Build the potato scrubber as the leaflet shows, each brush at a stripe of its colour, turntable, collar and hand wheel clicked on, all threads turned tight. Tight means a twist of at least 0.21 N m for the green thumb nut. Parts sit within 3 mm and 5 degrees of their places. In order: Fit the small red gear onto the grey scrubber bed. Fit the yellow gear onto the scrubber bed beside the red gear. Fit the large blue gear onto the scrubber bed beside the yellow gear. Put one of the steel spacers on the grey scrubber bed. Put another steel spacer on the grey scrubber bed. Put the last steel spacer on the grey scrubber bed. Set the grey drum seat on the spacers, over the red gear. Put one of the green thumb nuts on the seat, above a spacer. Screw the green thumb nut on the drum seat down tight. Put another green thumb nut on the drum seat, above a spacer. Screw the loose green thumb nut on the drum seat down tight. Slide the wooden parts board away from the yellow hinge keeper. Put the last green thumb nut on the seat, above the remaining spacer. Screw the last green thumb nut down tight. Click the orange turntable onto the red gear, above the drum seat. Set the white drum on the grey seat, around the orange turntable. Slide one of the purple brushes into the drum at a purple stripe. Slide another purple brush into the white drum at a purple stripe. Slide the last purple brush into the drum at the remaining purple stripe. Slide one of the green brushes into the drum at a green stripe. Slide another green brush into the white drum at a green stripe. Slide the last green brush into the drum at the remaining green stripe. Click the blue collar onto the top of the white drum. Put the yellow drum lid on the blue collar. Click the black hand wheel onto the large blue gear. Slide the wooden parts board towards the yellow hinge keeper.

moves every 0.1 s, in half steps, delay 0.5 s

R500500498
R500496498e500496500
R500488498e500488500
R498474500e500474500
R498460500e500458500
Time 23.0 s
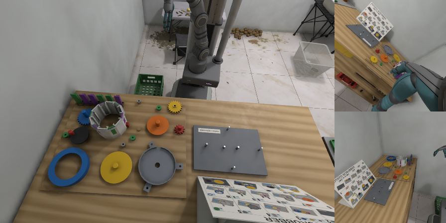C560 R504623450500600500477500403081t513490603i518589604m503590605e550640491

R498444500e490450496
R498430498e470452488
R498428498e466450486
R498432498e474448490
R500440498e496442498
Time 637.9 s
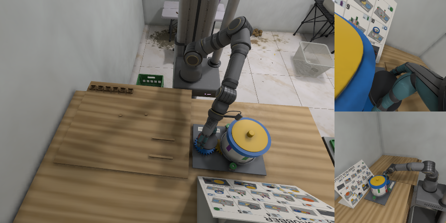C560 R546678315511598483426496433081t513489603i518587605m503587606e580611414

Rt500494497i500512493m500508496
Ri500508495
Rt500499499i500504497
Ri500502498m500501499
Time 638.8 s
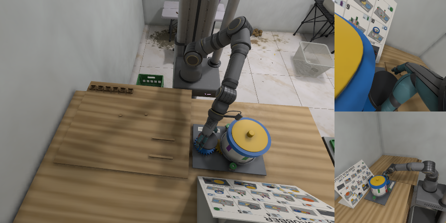C560 R546678315511598483426496433081t513481599i517594602m503598601e580611414

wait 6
R498488498504494502500
R498476498506488504500
R498474498510478508500
R498480498512470512500
R498490498516464514500
R500496498518460516500
R500496498516462514500
R500496498514466514500
R498498498510478508500
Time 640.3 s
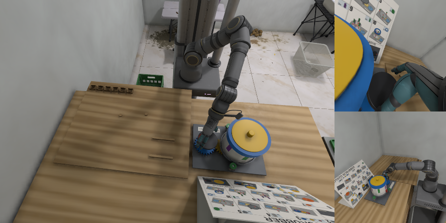C560 R546675315509599486430497428081t513481599i517594602m503598601e578609415

hold
hold
hold
R498498500
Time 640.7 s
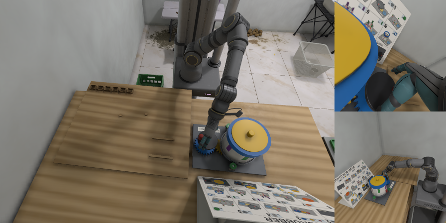C560 R546674315503600496446499416081t513481599i517594602m503598601e573606413

hold
Rt500503502i500496502m500497502
Rt500509505i500487504m500492505
Rt500512505i500484503m500488504
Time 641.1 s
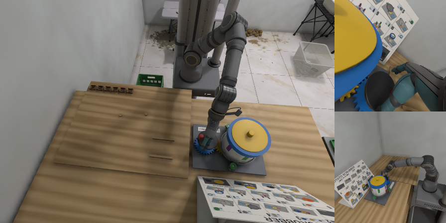C560 R546674315500600500453500412081t513481599i517594602m503598601e572606413

Rt500513504m500488503
Rt500512502i501496500m500488501
Rt500507501i501497500m500488500
Ri500497500m500495500
Rm500495500
Rt500505500m500497500
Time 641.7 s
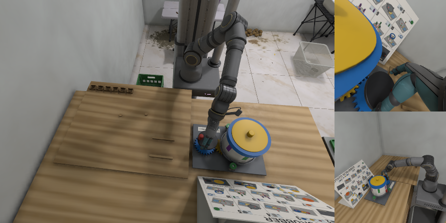C560 R546674315501600500453500412081t513487602i517583606m503591604e572606413

Ri500499500
hold
Rt500503500i500497500m500498500
Rt501513500i500490500m500495500
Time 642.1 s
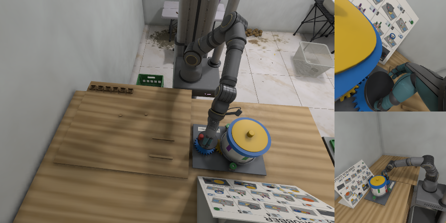C560 R546674315501600500453500412066t513498605i518577606m503577605e572606413

Rt500501500i501500500m501500500
Ri500503500m500501500
Rm500503500
hold
R498502500
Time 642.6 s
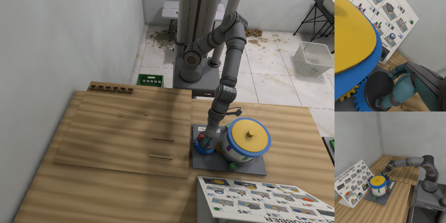C560 R546674315500600500453500412057t513504605i517574606m503574605e572606413

Rt500499500
hold
hold
hold
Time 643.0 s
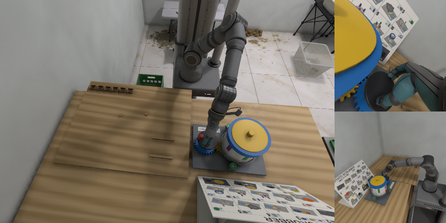C560 R546674315501600500453500412056t513505605i518574606m503574605e572606413

R500500500
R500512500e508508498
R500524500
R498534500
R498538500
R498540500
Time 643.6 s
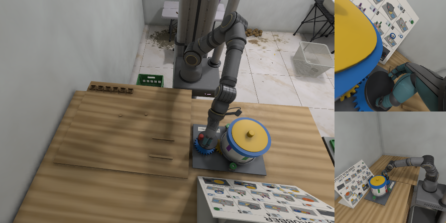C560 R546674315501600500453500412058t513504605i517575606m503575605e572606413

Rt500501500
Ri500501500m500501501
Rt500502500m500502501
Rt500503501
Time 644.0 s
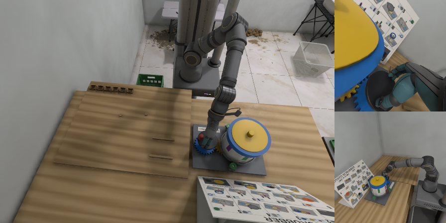C560 R546675315500600499453499412058t513503604i517574606m503574605e573606413

R500536502504500502500m500503502
R500534502t500504501i500502500
R500524502
R500514502t500505501
R500504502m500504502
R500496502i500502500
R500494502t500504500
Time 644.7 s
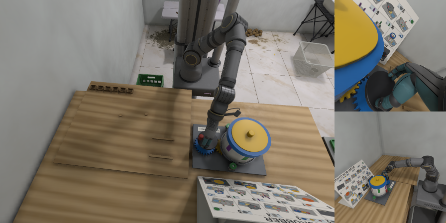C560 R545675315501600499453499412059t513502604i518573605m504573604e572607412

Rt500504500i500496500m500499500
Rt500510499i500490500m500495499
Rt500497499i500499500m500499499
Ri500503500
